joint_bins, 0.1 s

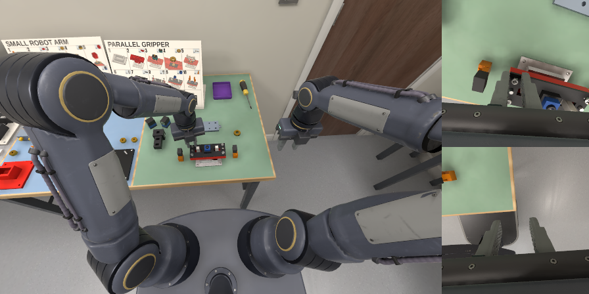R joints 13 1 16 119 -23 62 14, 337 -249 172, 0 0 -100, 0 -100 0, 40. L joints -35 37 -19 105 -11 46 38, 431 83 78, 0 0 -100, 20 -98 0, 16. Torso joints 432. Base. Head -4 58. Camera 41 -6 671, 53 -4 -85, -7 -100 0

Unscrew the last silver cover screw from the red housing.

128 128 128 128 128 128 128 93 136 128 140 128 119 129 91 37 128 128 128 128 128 128
